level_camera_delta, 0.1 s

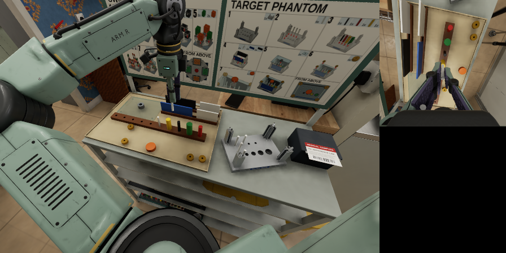R -57 298 419, -1 100 0, -13 0 -99, 7. Base. Head -23 47. Camera 1346, 0 73 68, 100 0 0

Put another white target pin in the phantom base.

R555500486500500499493 B500500500
